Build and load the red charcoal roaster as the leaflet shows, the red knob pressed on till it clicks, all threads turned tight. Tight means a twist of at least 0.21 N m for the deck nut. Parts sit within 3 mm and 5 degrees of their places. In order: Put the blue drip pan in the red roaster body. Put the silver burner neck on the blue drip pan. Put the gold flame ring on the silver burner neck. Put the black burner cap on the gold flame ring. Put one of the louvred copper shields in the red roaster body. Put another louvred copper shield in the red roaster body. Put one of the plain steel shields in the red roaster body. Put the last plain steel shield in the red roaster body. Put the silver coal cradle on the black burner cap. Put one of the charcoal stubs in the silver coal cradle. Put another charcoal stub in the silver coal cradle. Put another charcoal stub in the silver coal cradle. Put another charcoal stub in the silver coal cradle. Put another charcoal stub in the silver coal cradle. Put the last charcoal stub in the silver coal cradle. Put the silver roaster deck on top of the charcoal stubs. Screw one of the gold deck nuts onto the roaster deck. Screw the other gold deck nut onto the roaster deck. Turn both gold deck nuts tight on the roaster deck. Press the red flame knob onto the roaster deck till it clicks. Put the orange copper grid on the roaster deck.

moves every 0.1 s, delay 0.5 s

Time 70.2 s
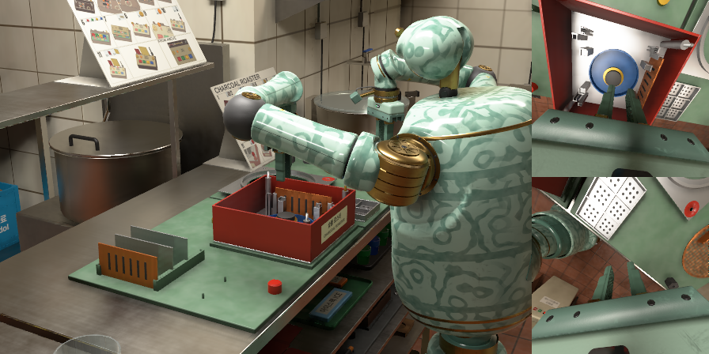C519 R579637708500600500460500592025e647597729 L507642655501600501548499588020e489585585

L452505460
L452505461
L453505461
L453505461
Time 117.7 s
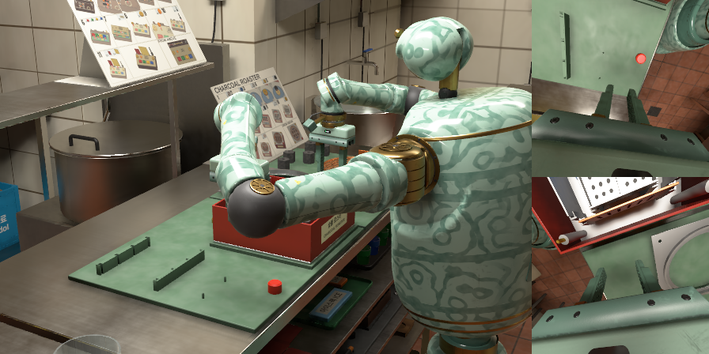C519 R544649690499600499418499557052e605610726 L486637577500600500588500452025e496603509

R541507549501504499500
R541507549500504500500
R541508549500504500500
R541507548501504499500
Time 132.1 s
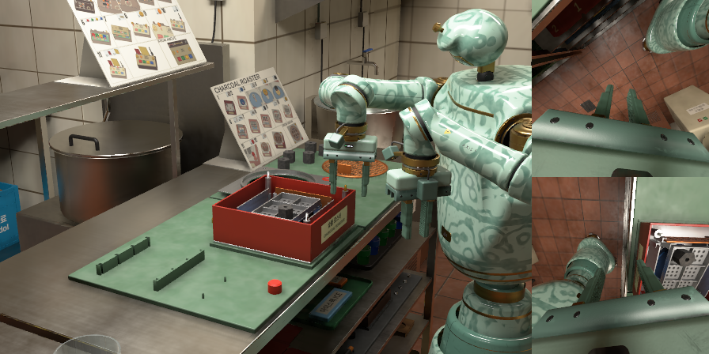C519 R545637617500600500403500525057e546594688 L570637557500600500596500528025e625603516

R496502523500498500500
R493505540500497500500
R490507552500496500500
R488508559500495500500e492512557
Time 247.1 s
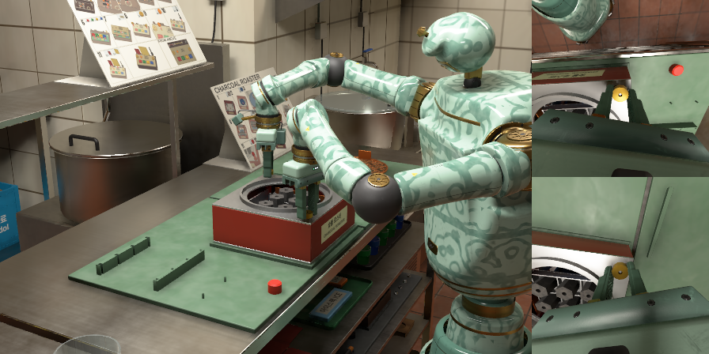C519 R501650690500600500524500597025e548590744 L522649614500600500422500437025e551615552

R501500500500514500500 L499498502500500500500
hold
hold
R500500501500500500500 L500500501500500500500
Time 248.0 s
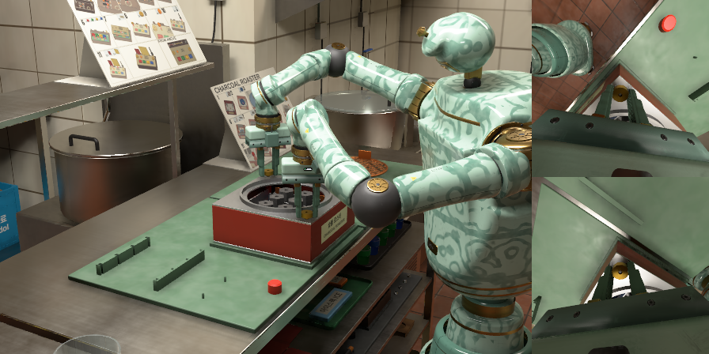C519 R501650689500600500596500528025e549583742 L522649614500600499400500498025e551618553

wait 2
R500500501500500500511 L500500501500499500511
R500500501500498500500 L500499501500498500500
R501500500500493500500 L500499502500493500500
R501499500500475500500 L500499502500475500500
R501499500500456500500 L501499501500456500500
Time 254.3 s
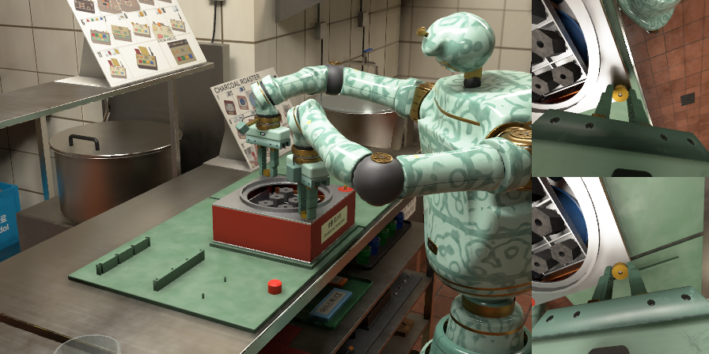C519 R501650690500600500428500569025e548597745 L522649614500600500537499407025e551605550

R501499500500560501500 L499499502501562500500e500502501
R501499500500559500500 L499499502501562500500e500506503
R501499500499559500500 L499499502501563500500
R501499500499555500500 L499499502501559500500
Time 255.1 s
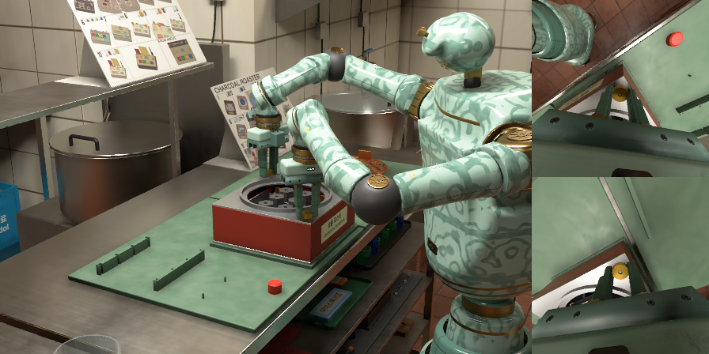C519 R501650689500600500578500563025e549587743 L522649614500600499401500484025e551616553

L500500501500500500500
hold
hold
hold
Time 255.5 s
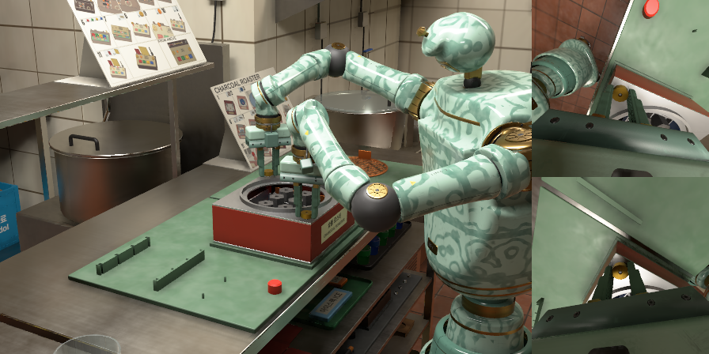C519 R501650689500600500597500525025e549583743 L522649614500600499404500529025e551621554

L500500500500500500500
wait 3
R501499500500499500511 L500499501500499500511
L500499501500498500500
R501499500500494500500 L501499503501493500500
R501499500500475500500 L501499502501473500500
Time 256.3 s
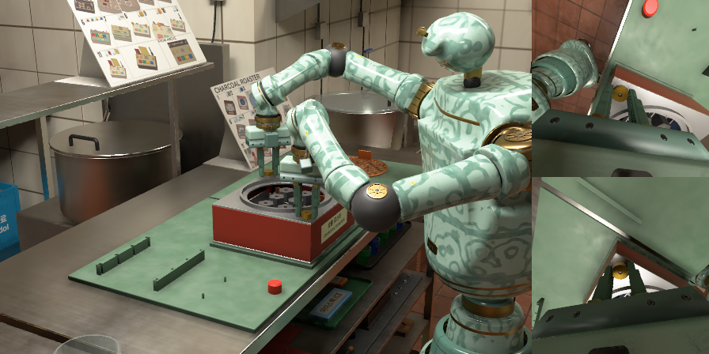C519 R501650689500600500597500524025e549583742 L522649614500600499405500530025e551621554

R500500500500456500500 L501499501500453500500
R500500500500445500500 L500499500500441500500
R500500500500442500500 L500500500500438500500e500480493
R501499500500441500500 L501500499500438500500
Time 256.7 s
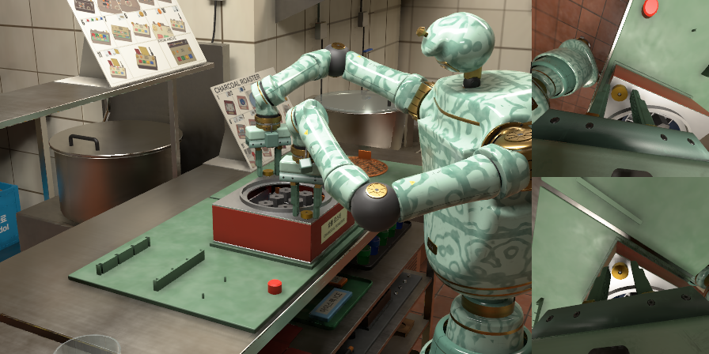C519 R501650690500600500597500525036e549583743 L522649614500600499404500529036e551620554

R501499500500441500500 L501499500500438500500
R501499500500441500500 L501499500500438501500
R500500500501441500500 L501499499500438501500
R500500500501441501500 L501499499500438500500
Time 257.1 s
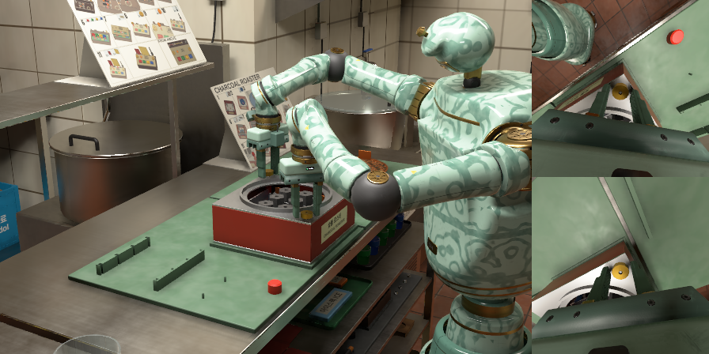C519 R501650690500600500563501577036e549587744 L521649615500600500407500463036e550614552

R501500500500441500500 L500499500500437500500e502480498
R501499500500441500500 L500500500500437500500
R500499500500441500500 L501500500500438500500
R500499500500441500500 L501499500500438500500
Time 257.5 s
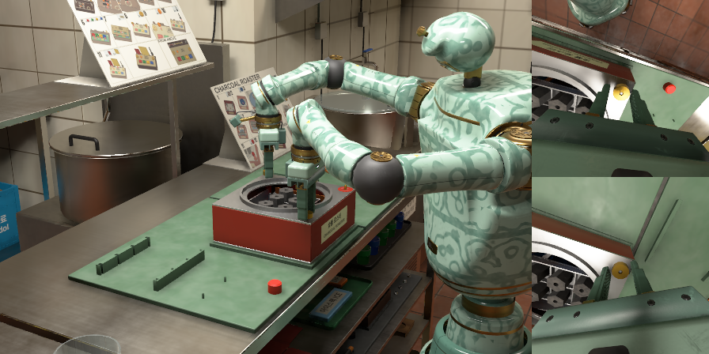C519 R501650689500600499484501599036e548592745 L522649615500600500471500404036e551605550

R501500500500442500500 L501499500500438500500
R501500500501442500500 L500499500500437500500
R501500500501441500500 L501499500500437500500
R501500500500441500500 L501499500499438500500
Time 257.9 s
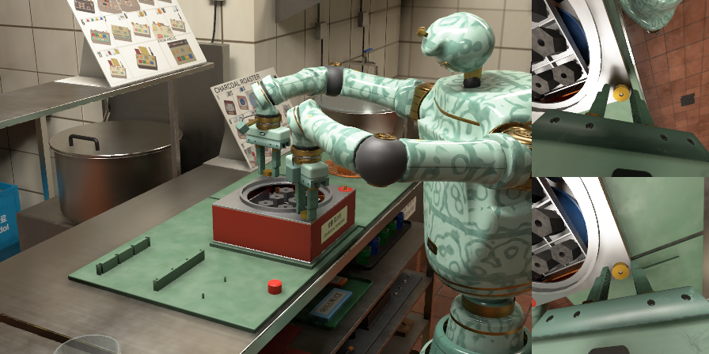C519 R501650690500600500415500553036e548597745 L521649615500600500557500418036e551596549

R501500500500441500500 L501499499499438500500
R500499500500441500500 L500499500500438500500
R500499500500441500500 L500499500500437501500
R500499500500441500500 L501500499500437501500
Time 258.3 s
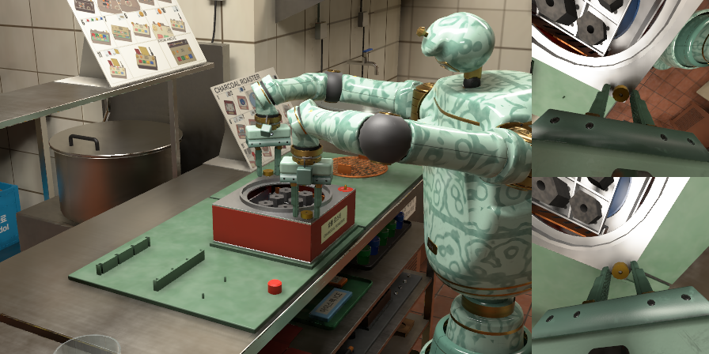C519 R501650690500600500404500472036e547602745 L521649615500600500600500493036e553586550

R501500500500441501500 L501499500500438500500
R501500499500442501500 L501499500500438500500e505485510
R501500499500442500500 L500499500500438500500e503492505
R500499500500441500500 L501500499500438500500e501498501
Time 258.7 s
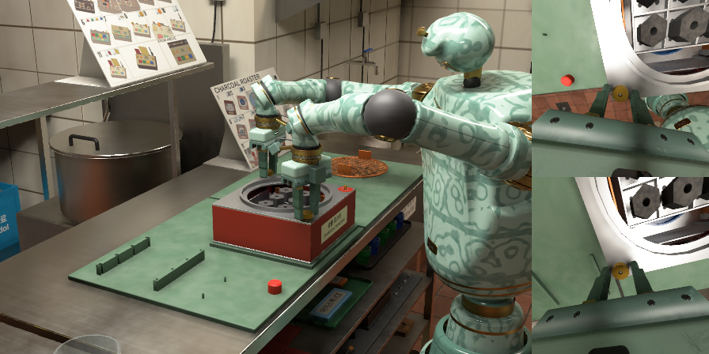C519 R501650690500600500457500410036e547607744 L522649615500600500568500574036e555577553

R500499500500445500500 L500499499500437501500e501498500
R501500500501465500500 L501499500499437501500
R501499500500486500500 L501499500500442500500
L501500500500463500500
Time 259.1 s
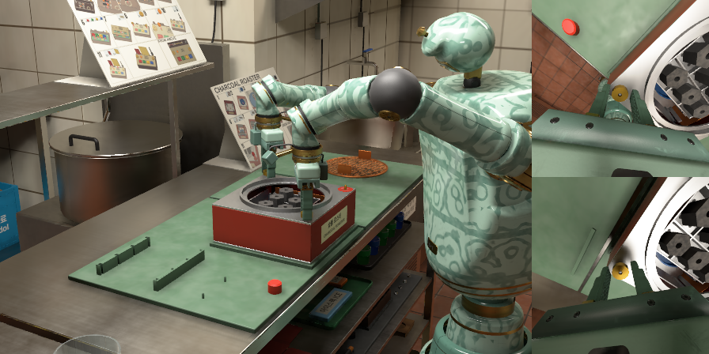C519 R501650689499600500539500408036e546613743 L522649615500600500484500599036e558568558

L500500500500485500500
hold
hold
R500499500500500500484 L501499500500501500484
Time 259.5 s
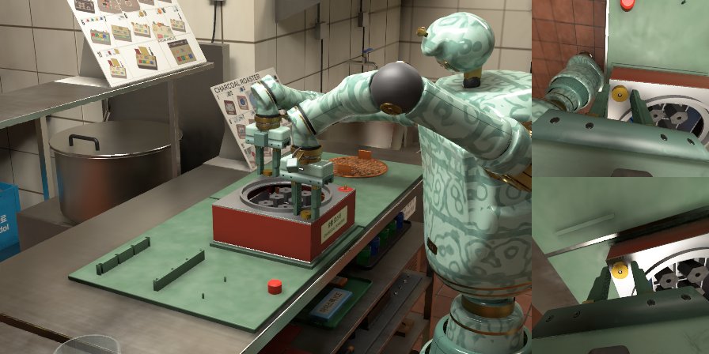C519 R501650689500600500586500449036e546618742 L522649615500600500413500550036e559566560

hold
hold
hold
R501500500500504500494 L500499500500504501494
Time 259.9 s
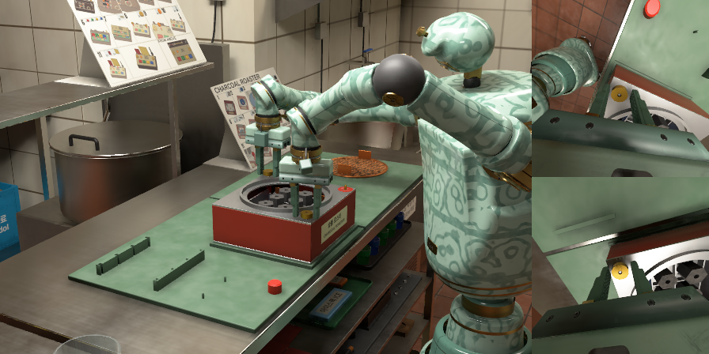C519 R501650690500600499586500449036e546618742 L521649615500600500404500528036e560563563

R501500500500524500500 L500499501500523501500
R501500500500545500500 L500499501500545500500
R501500500500557500500 L500499501501557500500
R501500500500559500500 L500499501501559499500
R501500500500559500500 L500499501501559499500
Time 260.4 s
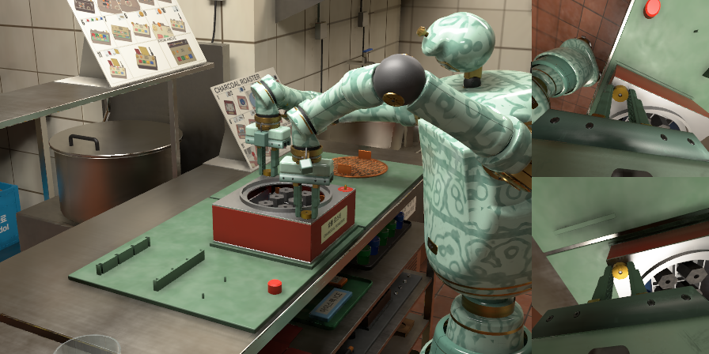C519 R501650690500600499586500449025e546618742 L522649615501600500404501529025e560563562

R501500500500559500500 L501499501501559499500
R501500500500558500500 L501499501501558499500
R501500500500559500500 L501499501501558500500
R501500500500559500500 L501499501501558500500
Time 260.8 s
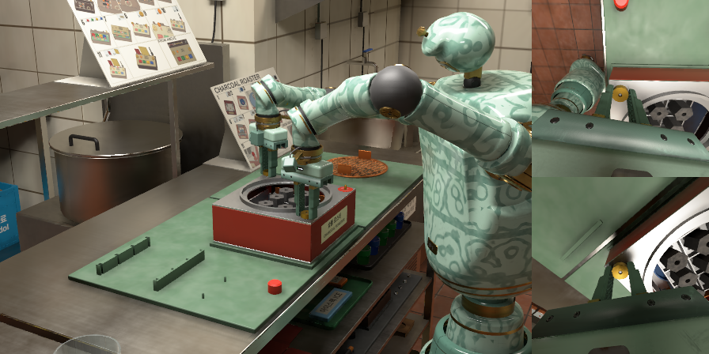C519 R501650690500600499549500413025e546614743 L522649615500600499432500573025e558568558

R501500500500559500500 L501499500500559500500
R501500500500559500500 L501499500500559499500
R501500500500559500500 L500499500500559499500
R501500500500559500500 L500499500500559499500
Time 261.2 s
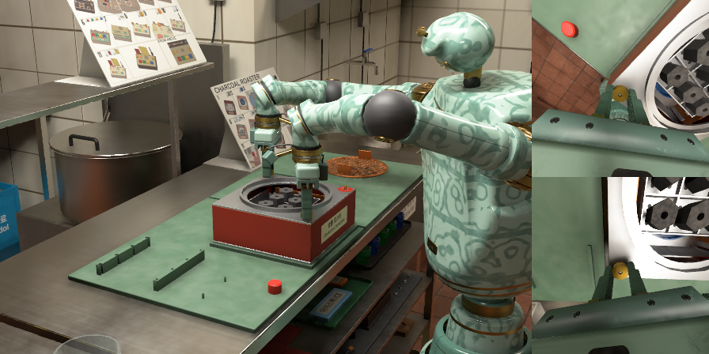C519 R501650690500600500467500406025e547608745 L522649615500600500509500600025e555578553

R501500500500559500500 L500499500501558500500
R501500500500559500500 L500499500501558500500
R501500500500559501500 L500499500500558500500
R501500500500559501500 L500499500500559500500
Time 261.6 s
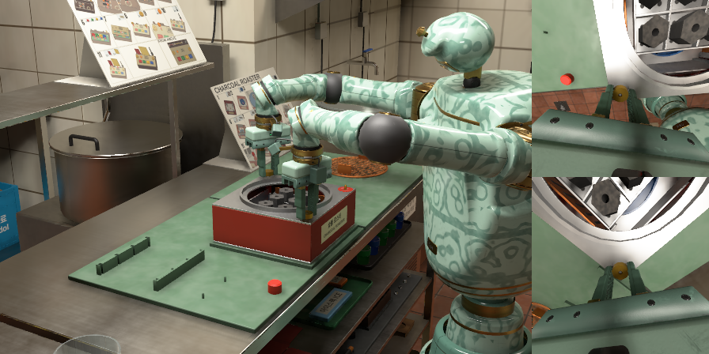C519 R501650690500600500407500463025e547602745 L522649615500600500580500560025e553587550

R501500500499558500500 L499499500500559500500
R501500500499558500500 L499499501500559500500e498523504
R501500500500559500500 L499499501500559500500
R501500500500559500500 L499498501500558500500
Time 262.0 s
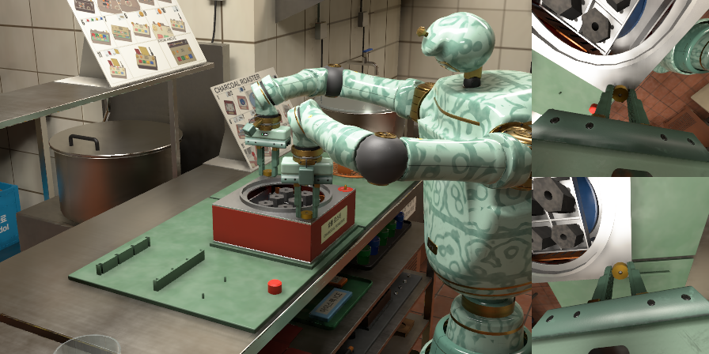C519 R501650690500600500411500545025e548598745 L522649615500600500598500480025e551596549

R501500500500559500500 L499498501500558500500e500522506
R501500500500559500500 L499498501501559500500
R501500500500559500500 L499498502501559500500e500515506
R501500500500559500500 L499498502501559500500e500506502
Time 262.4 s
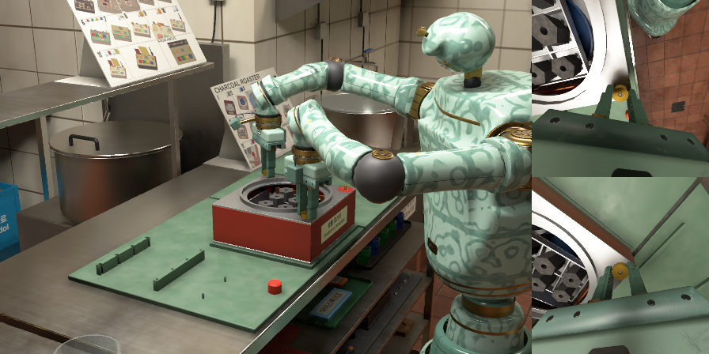C519 R501650690500600500474500596025e548593745 L522649614500600500550500414025e551605550

R501500500500555500500 L499498502501559500500e500501501
R501500500500535500500 L499498502501559500500e500500500
R501500500500514501500 L499498502501558500500
L499498502501558500500
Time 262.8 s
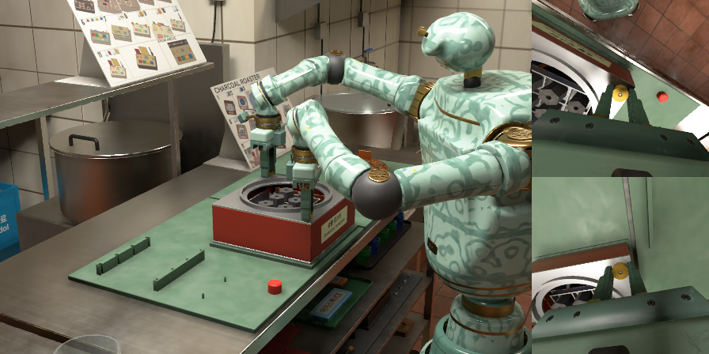C519 R501650690500600500555500584025e549588744 L522650614500600499469500405025e551614552

L499498502501555500500
R501500500500499500500 L499498503501536500500
hold
hold
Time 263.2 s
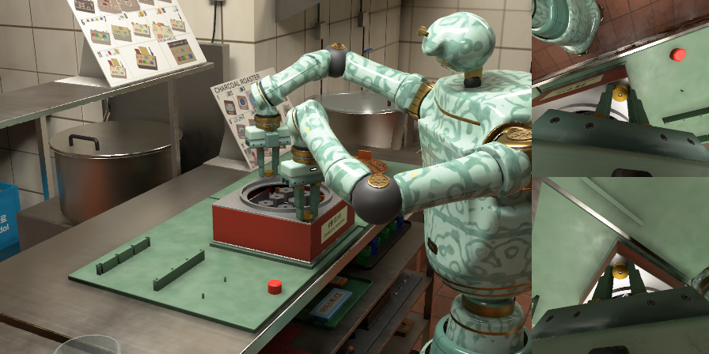C519 R501650690500600500596500527025e549583742 L522650614500600499409500460025e551616552

L500498502
hold
L500500501500500500500
hold
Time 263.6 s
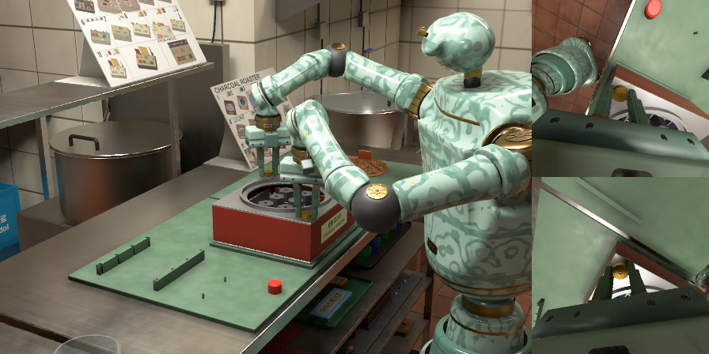C519 R501650690500600500597500524025e549583743 L522650614500600499404500529025e551621554

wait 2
R501500500500498500511 L500499502500498500511
R501500500500493500500 L500498503500494500500
R501499500500475500500 L500499503500475500500
R501499500500456500500 L501499501500455500500
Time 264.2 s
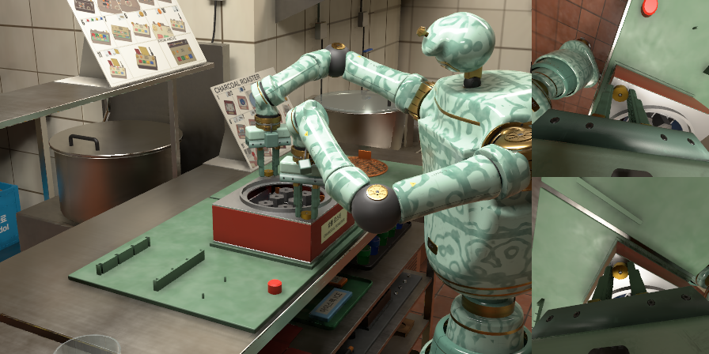C519 R501650690500600500597500524025e549583742 L522650614500600500405500532025e551621554

R500499500500445500500 L501499499500443501500
R500499500500442500500 L501499500500440501500e500481492
R500499500500441500500 L501500500500439500500
R501500500500441500500 L501500500501439500500
R501500500500441500500 L501499500500439500500
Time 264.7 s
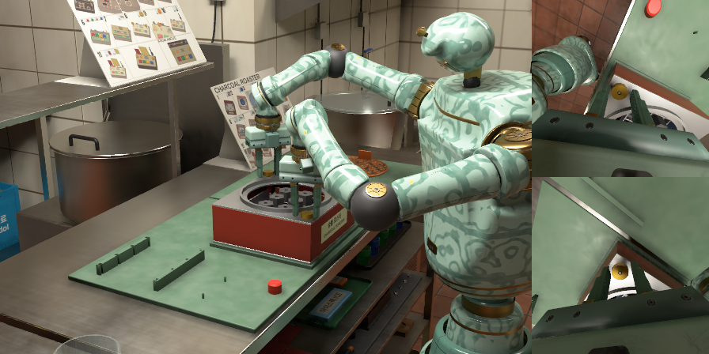C519 R501650690500600500593500538036e549584743 L521649615500600499402500518036e551620554

R501499500500441500500 L501499500500439500500
R500499500500441500500 L500499500500440500500
R500499500500441500500 L500499500500440501500e502482497
R500500500501441500500 L501499499500439501500
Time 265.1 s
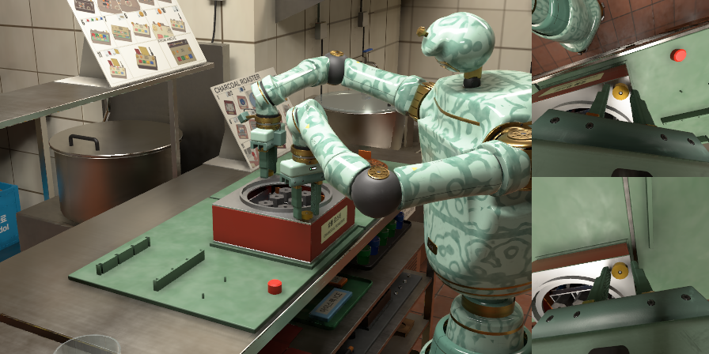C519 R501650690500600500536500593036e549590744 L522649615500600499421500438036e550611551

R501500500501442500500 L501500500500439500500
R501499500500442500500 L501499500500440500500
R501499500500441500500 L501499500500440500500
R500500500500441500500 L501499500500439500500
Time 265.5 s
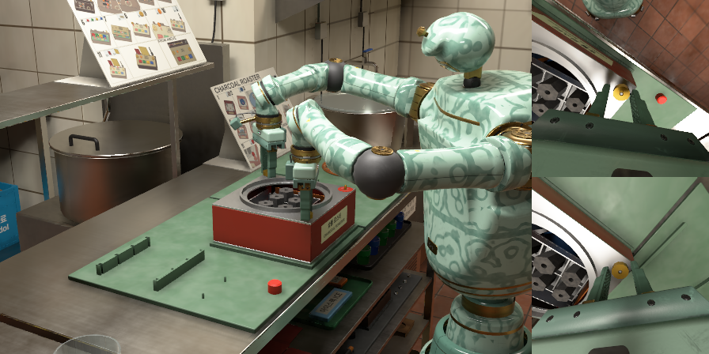C519 R501650690500600499454501589036e548595745 L522649615500600500497500400036e551601549

R500500499500441500500 L501500500500439500500
R501500500500441500500 L500499499500440500500
R501499500500441501500 L500499499500444500500
R501499500500442501500 L500499500500463500500
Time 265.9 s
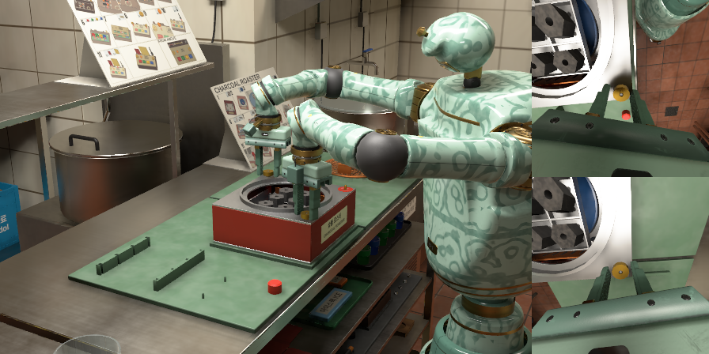C519 R501650690500600500403500525036e547600745 L521649615500600500574500433036e552593549

R500500500500441500500
R500500500501441500500 L501499500500498500500
R500500500500441500500
R501499499500441500500
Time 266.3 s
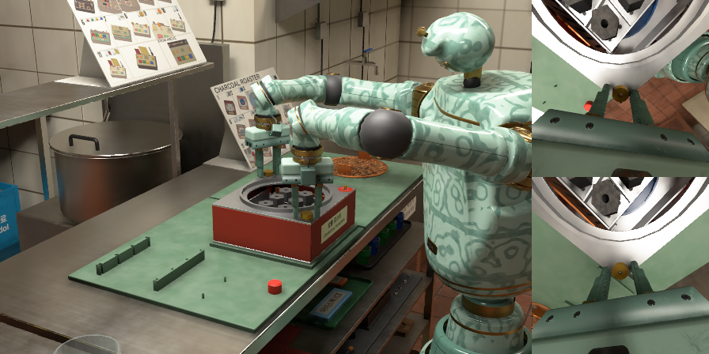C519 R501650690500600500418500443036e547605745 L522649615500600500599500514036e553583551

R501499500500441500500
R501499500500441500500
R501500500500445500500
R501500500500465500500
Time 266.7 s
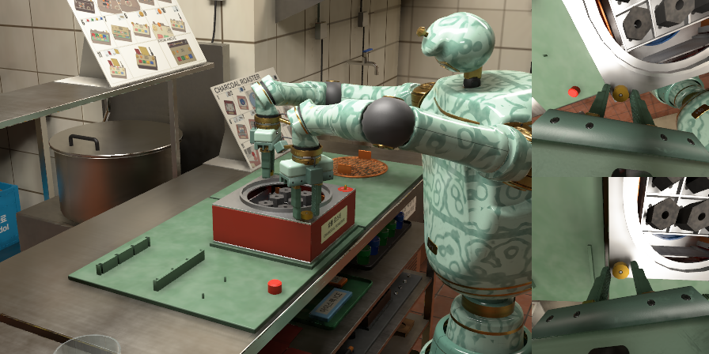C519 R501650690500600500487500401036e547610744 L521649615500600500589500545036e554580552

hold
hold
R500500500500500501500
hold
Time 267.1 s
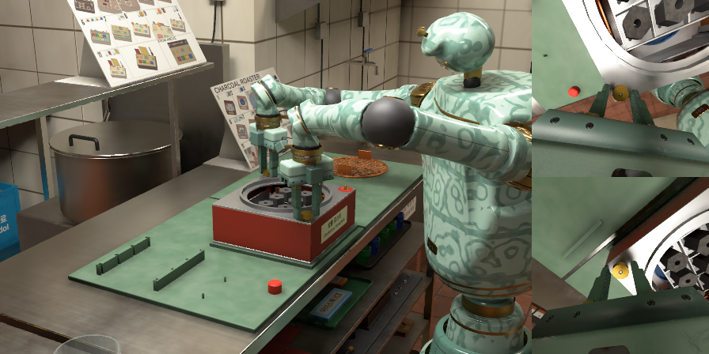C519 R501650690500600499566500425036e546616743 L522649615500600500589500545036e554580552

hold
R501499500500500500484 L500500500500500500484
hold
hold
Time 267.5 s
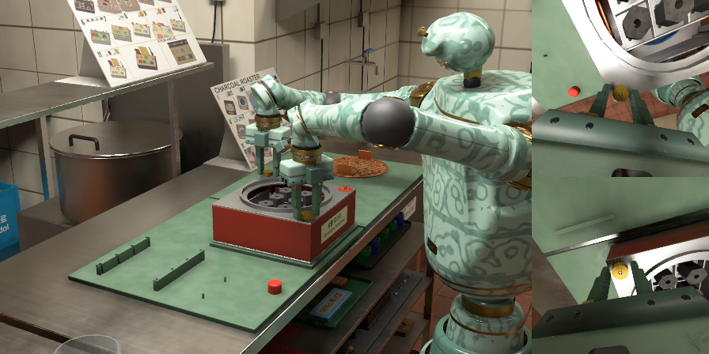C519 R501650690500600499586500449036e546618742 L522649615500600500589500545036e554580552

hold
R500499500500504500494 L500500500500503500494
R501499500500523500500 L500500500500522500500
R501499500500545500500 L500500500500542500500
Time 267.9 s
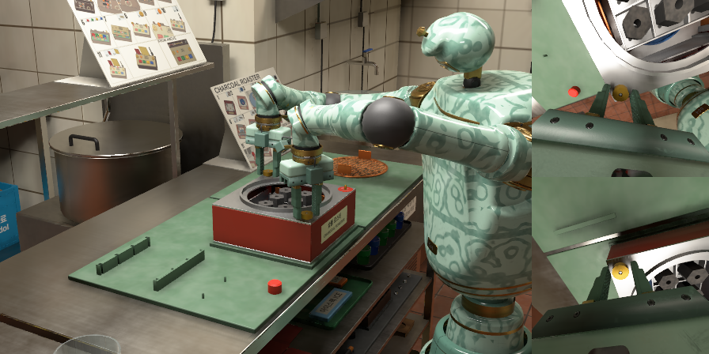C519 R501650690499600499586500449025e546618742 L522649615500600500589500545025e554580552

R501499500500556500500 L500500500500553500500
R500499500500558500500 L500500500500555500500
R500499500500558500500 L500499500500555500500
R500499500499558500500 L500499500500555500500
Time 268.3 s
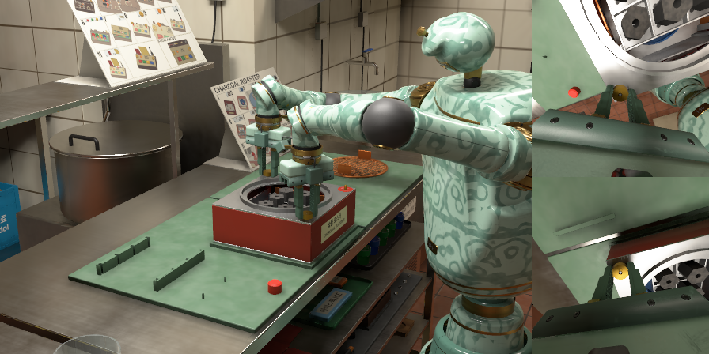C519 R501650690499600499583500445025e546618742 L522649615500600500591500541025e554580552

R500499500499558500500 L499499500501555499500
R500499500499557500500 L499499501500555499500
R500499500499558500500 L499499501500555500500
R500499500499558500500 L499499501501552500500
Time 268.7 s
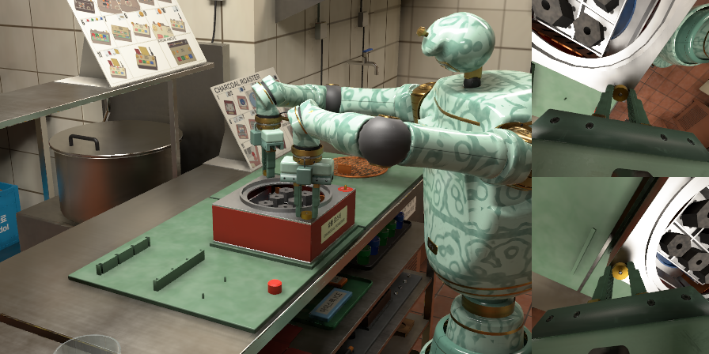C519 R501650690499600500520500402025e547612744 L522649615500600500595500469025e553588550

R501499500499558500500 L499499501501534500500
R501499500499558500500
R501499500500557500500
R501499500500557500500
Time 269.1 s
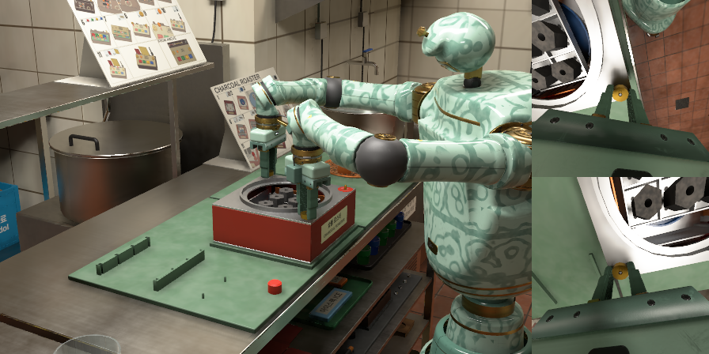C519 R501650689499600500442500419025e547607745 L522649615501600500545499411025e551596549

R501499500500558500500
R501499500500554500500
R501499500500535500500
hold
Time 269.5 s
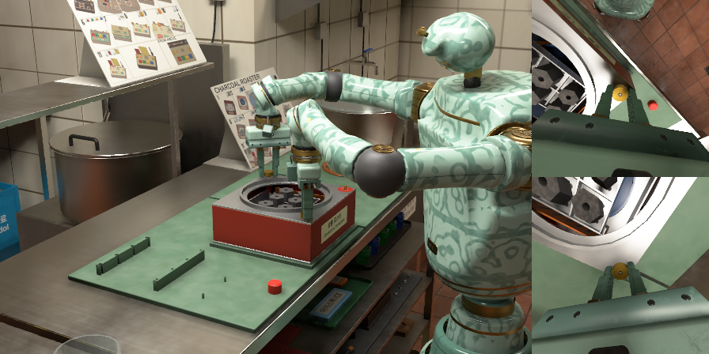C519 R501650689500600500401500489025e547602745 L522649614501600500507500400025e551601549

hold
hold
R501499500500513500500 L499499501501513501500
R501499500500527500500 L499499501501527501500
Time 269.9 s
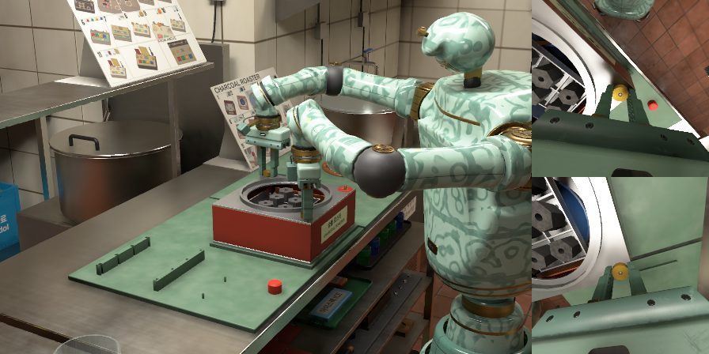C519 R501650689500600500421500562025e548597745 L522649614501600500507500400025e551601549

R501499500500533501500 L499499501501533501500
R501499501500533501500 L499499502501534501500
R501499501500533500500 L499499502501534500500
R501499500500532500500 L499499502501532500500
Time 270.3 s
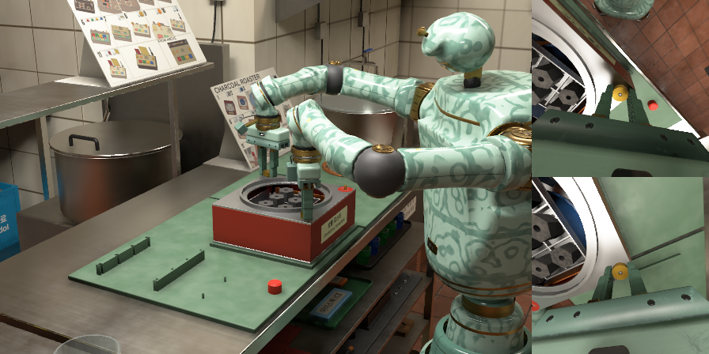C519 R501650689500600500426500567025e548596745 L522649614501600500505500400025e551601549

R501499500500521500500 L499499502501520501500
L499499502501508501500
R501499500
hold
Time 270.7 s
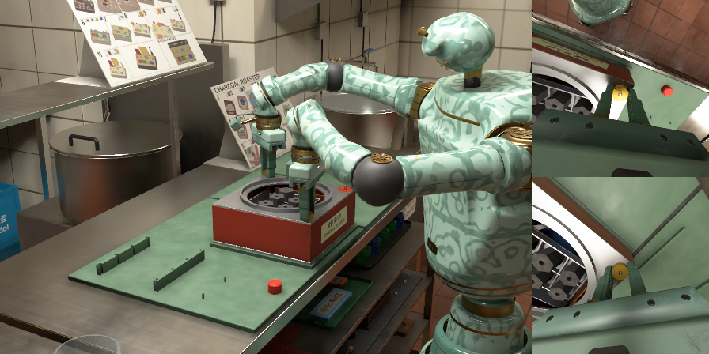C519 R501650690499600500464500593025e548594745 L522649614500600499459499409025e551606550

L499499502501502500500
L499499502501509500500
L499499502501514501500
L499499502500511501500
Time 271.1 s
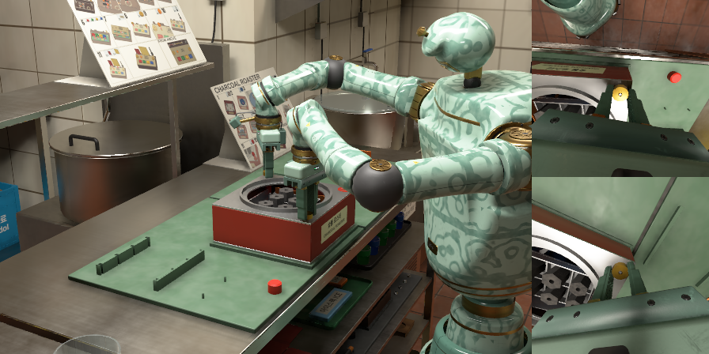C519 R501650690499600500486500599025e548592745 L522649614500600499439500421025e551609550

hold
hold
L500500500500500500500
hold
hold
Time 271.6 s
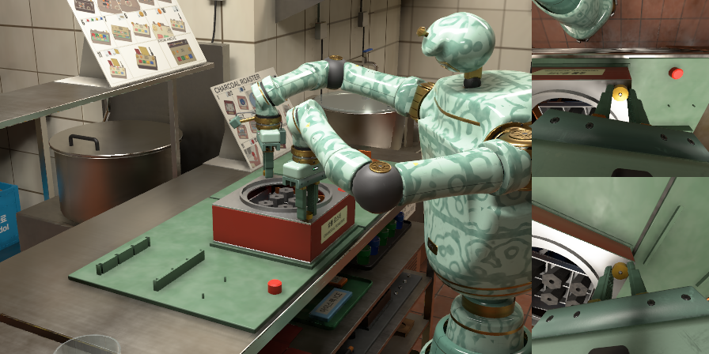C519 R501650690499600500487500599025e548592745 L522649614501600500431500427025e551610550

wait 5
R501499500500500500524 L501500500500500500524
hold
hold
L500499500
hold
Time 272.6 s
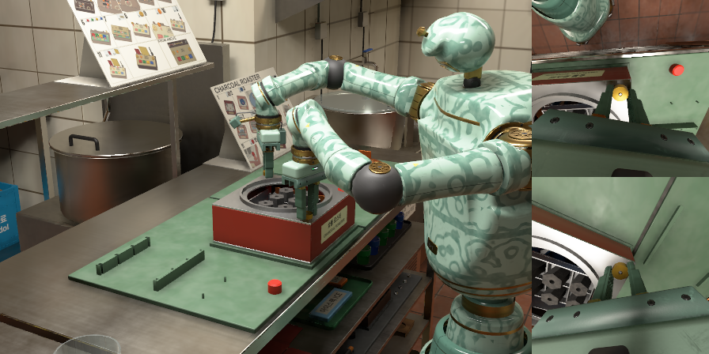C519 R501650690499600500487500599025e548592745 L522649614501600499429500430025e551610551

R501493501 L500493500500501501500
R502483502 L500485500501501501500
R509474511 L495480491501502500500
R519469525 L488480478500503500500
R528474538 L481490465500504500500
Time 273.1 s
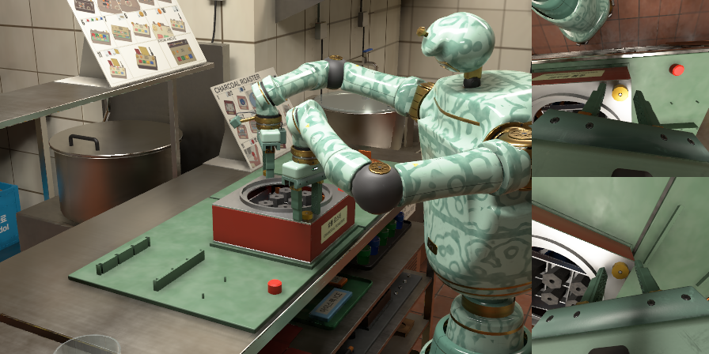C519 R501650690499600500487500599049e548592745 L522650614501600499429500430049e551610551

R534484546 L478505458500505500500
R537494549500500499500 L476519455500505500500
R536498549 L476526456500505500500
R532500544 L479530461499504500500
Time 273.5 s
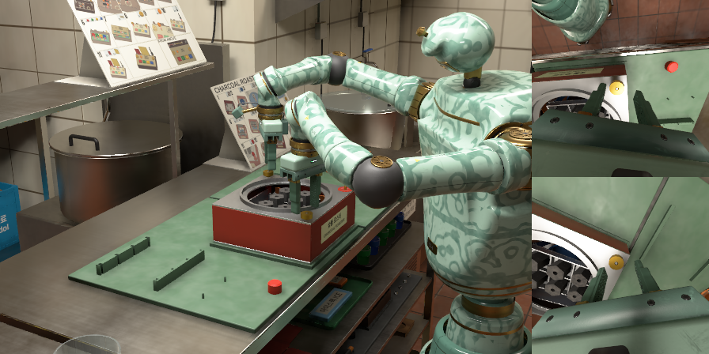C519 R503643693499600500487500599049e550590746 L520644612500600500427500431049e551607550

R527501536 L483533468499504501500
R520501527 L488533477500503501500
R514500518 L493531486
R508500510 L497524494
